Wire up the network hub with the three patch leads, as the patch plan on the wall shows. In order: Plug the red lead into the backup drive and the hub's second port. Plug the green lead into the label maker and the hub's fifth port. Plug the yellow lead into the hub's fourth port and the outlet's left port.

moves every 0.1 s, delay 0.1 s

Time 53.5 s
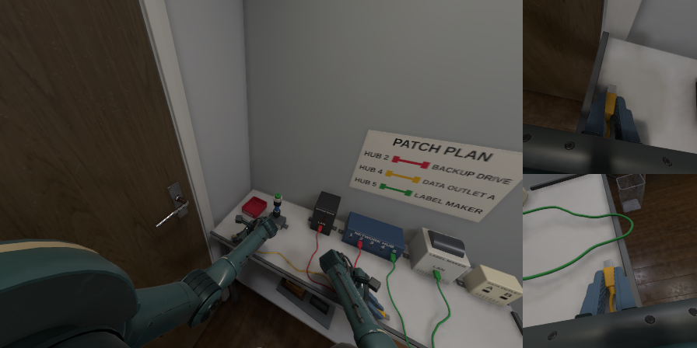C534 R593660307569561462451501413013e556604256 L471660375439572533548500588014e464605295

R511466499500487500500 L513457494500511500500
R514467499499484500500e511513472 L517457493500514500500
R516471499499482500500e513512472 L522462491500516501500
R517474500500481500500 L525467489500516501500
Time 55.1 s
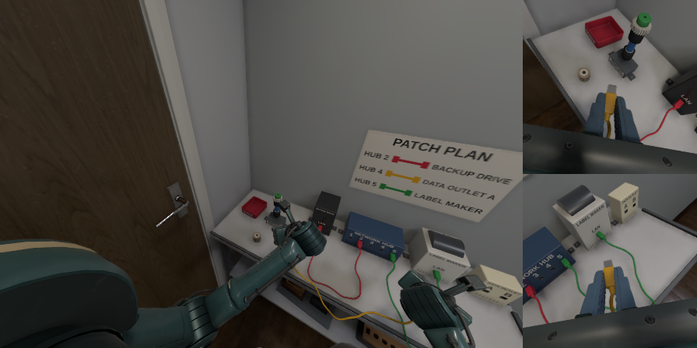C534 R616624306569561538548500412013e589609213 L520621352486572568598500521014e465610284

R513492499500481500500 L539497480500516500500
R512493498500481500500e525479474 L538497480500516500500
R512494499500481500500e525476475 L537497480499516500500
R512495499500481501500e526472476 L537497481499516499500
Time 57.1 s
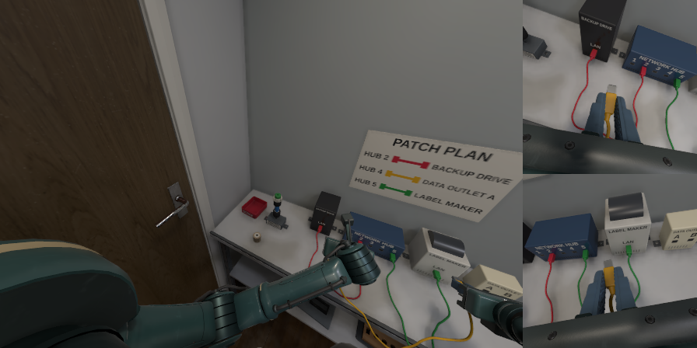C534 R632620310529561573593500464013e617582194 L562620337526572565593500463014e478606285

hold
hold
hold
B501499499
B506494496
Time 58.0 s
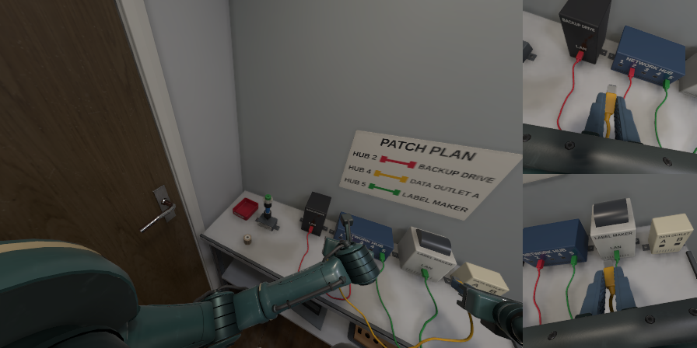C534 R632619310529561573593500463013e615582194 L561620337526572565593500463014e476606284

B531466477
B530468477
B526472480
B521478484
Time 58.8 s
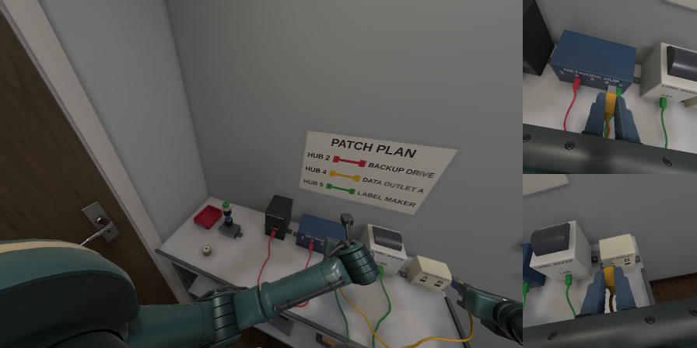C534 R632620310529562573593500464013e616582194 L561620337526572565593500463014e478606285

hold
hold
hold
hold
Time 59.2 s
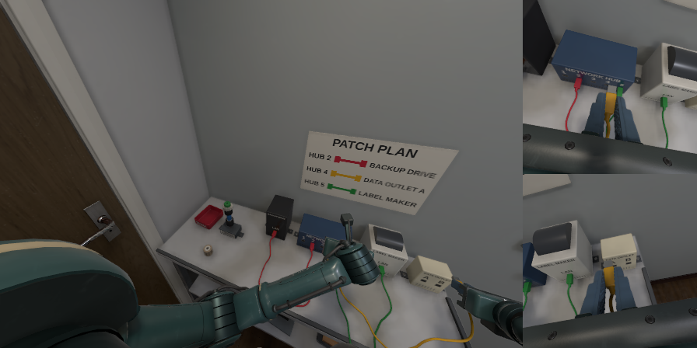C534 R632620310529561573593500464013e617582194 L561620337526572565593500463014e478606285

R500501500 L500501500
R500507500 L500507500
R500516501 L500517501
R499529501 L500530501
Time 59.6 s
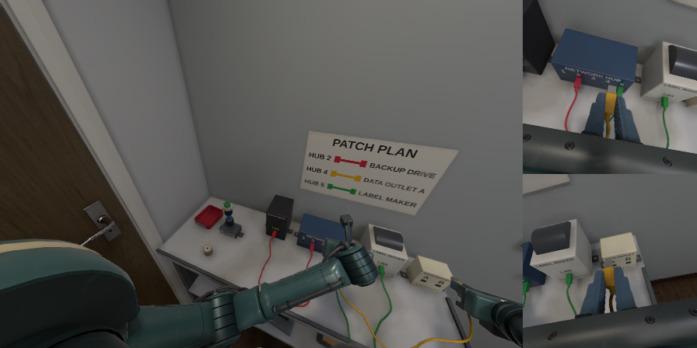C534 R632622310529562573593500464013e616583194 L561622337526572565593500463014e478606285

R500540502 L500541501
R499549502e482523506 L499549501
R500550503e481524509 L500551503e496502499
R501544506e484520513 L502544506e500497507
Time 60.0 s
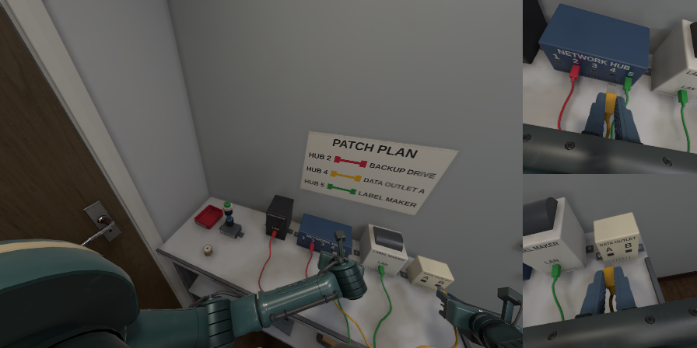C534 R632639311529562573593500464013e611590196 L561640337525572565593500464014e475608283

R504532511e490515517 L504533511500500500500e505495510
R504519513e495509517 L505520513
R504510511e498505513 L504511510
R503503506 L503503506
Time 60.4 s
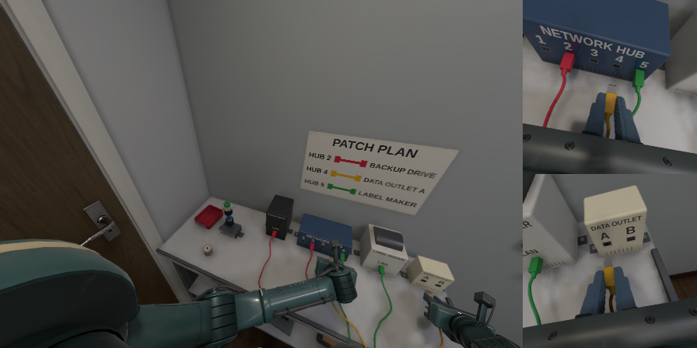C534 R633651315529562573593500464013e606596202 L563652342525572565593500464014e476606286

R501501502
hold
hold
R502500504 L502501505
R505501508 L504501509
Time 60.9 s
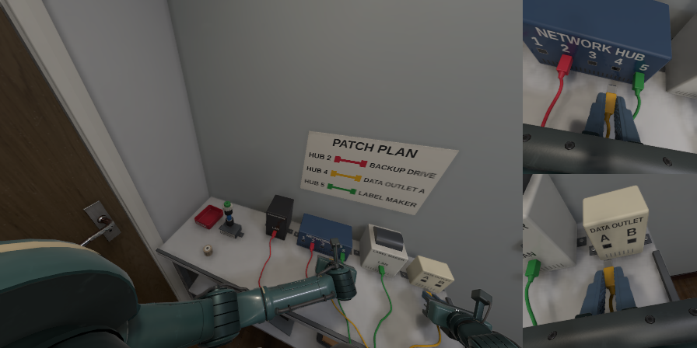C534 R634652316529562573593500464013e606597204 L564652343526572565593500464014e477605286

R506501510 L506501512
R506500509 L506501512
R504499509 L505501510
R503500508 L504500508
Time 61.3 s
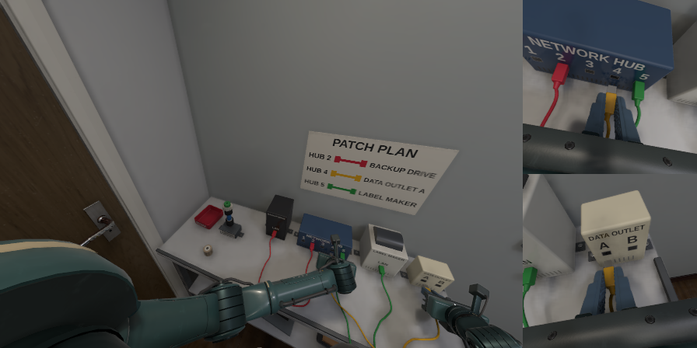C534 R636652320529562573593500463013e607596208 L565653347525572565593500464014e481603288

R503500508 L503500508
R503500507 L503500508
R503500508 L503500508
R504501508 L503500508
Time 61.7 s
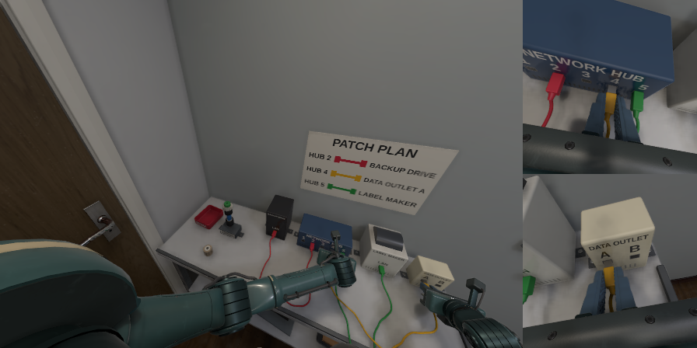C534 R637652323529562573593500464013e608596213 L567653351526572565593500463014e484600291

R504501509e504496510 L503500509
R504501509e505495510 L503500510
R505501510 L504500511
R505501511 L504500512
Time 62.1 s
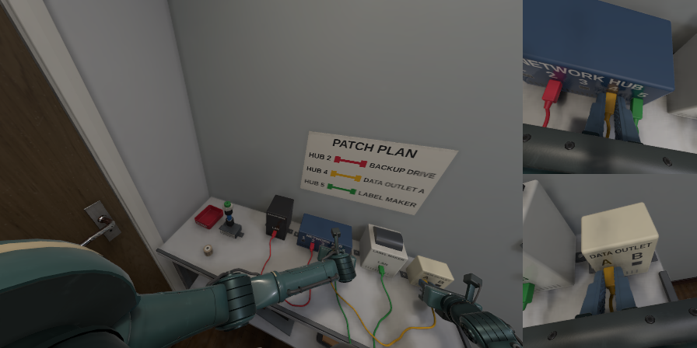C534 R638652326529562573593500464013e609595215 L568653353525572564593500463014e485599292

R505501511
R505501511 L504500512
hold
hold
R504501507 L502500507
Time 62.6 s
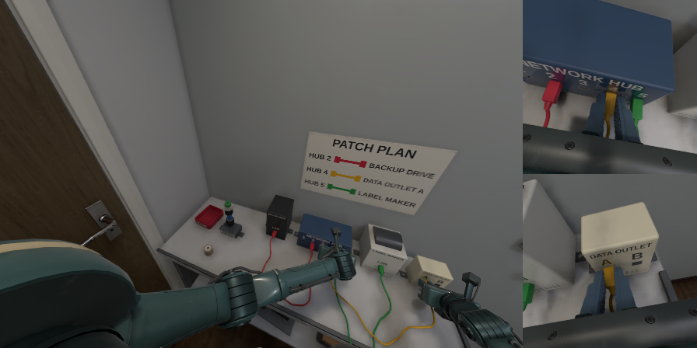C533 R638652327529562573593500463013e610595217 L569653354525573564593500463014e487598293

R502501502 L501500503
R501501500 L499500500
R500501498 L498500499
R499501498 L498500499
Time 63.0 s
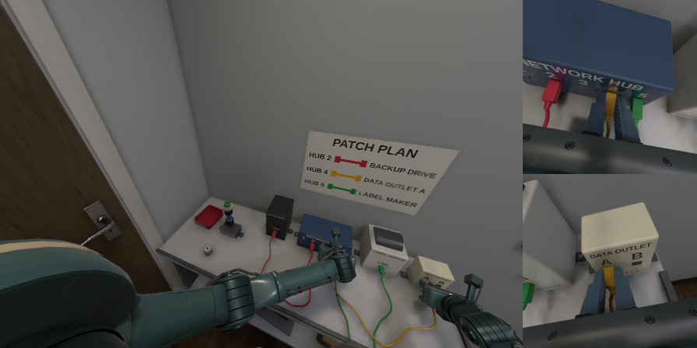C534 R638652325529562573593500464013e609595214 L568653353526572565593500463014e485599291

hold
hold
R499501498500500500517 L498500498500499501517
hold
hold
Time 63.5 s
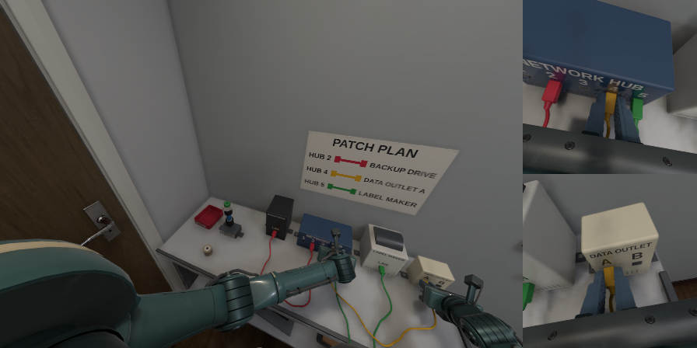C534 R638652325529561574593500464015e609595214 L568653353526572565593500463014e484599291

hold
hold
L499500499
hold
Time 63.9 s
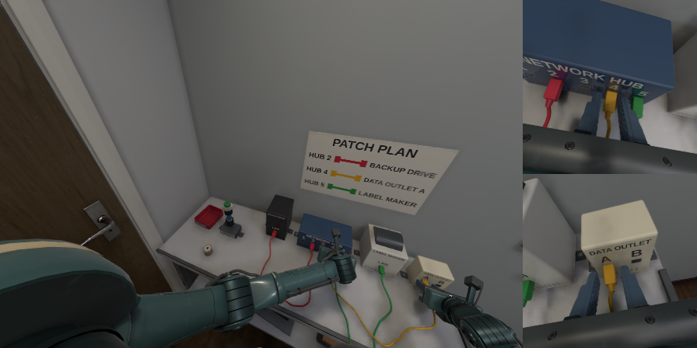C534 R637652325529561574593500464030e609595214 L568653352525572565593500464031e484600291

hold
R500496498 L500496498
R498489494 L498489494
R497479488 L495479489
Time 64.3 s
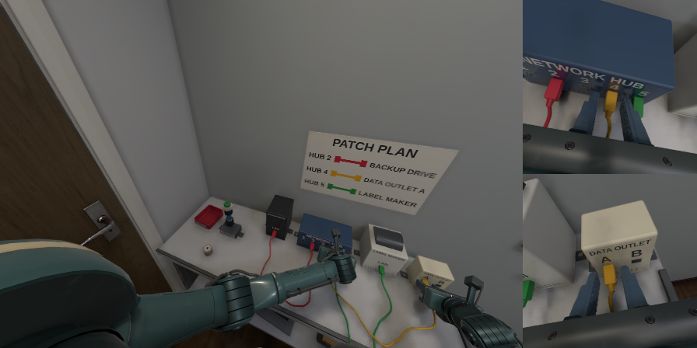C534 R637652324529561574593500464030e609595213 L568653352525572565593500464031e484600291

R496470482 L491469484
R498462476 L486462480501500499500
R501460471501500500500e514475465 L480460479502500499500
R503462470502500500500 L477463481
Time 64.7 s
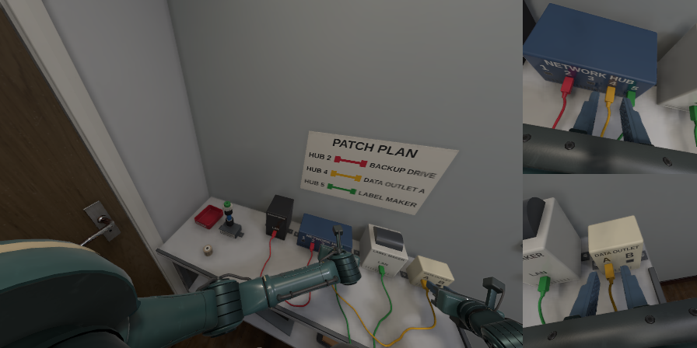C534 R636640317529561574593500464030e614589203 L564641346526571565593500464031e477604290

R504468473502500499500 L479468483502500500500
R503480481 L484479488
R502494489501500500500 L490494493501500500500
R501502495 L495502497
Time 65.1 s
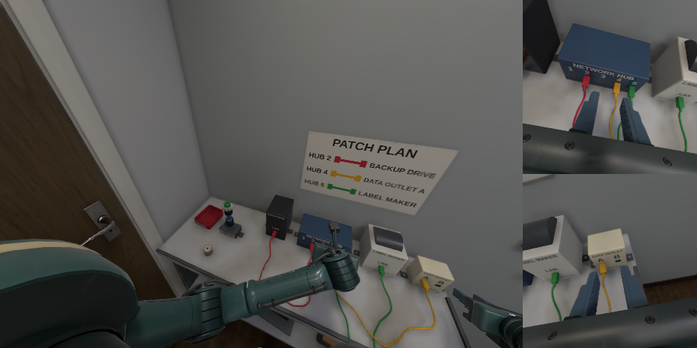C534 R638626306530559575593500464030e619577191 L555627338526569567593500463031e468608289

hold
R501501499
hold
hold
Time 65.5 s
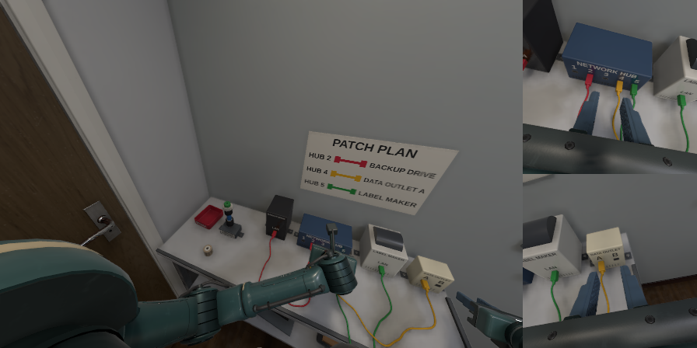C534 R638627305529558576593500464030e619577190 L554628338526569567593500463031e467608288

R500500500
hold
hold
hold
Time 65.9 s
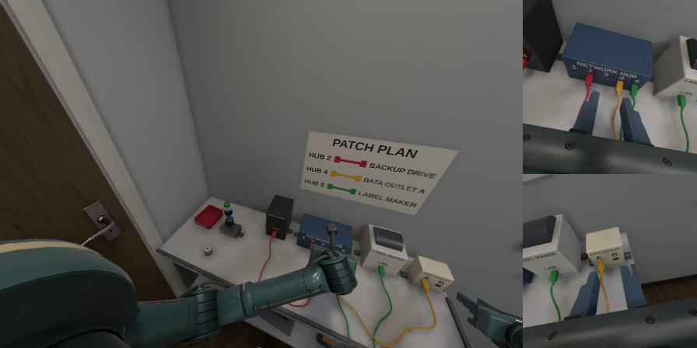C534 R638627305530559576593500464030e619577190 L554628338526569567593500464031e468608288

hold
hold
hold
hold
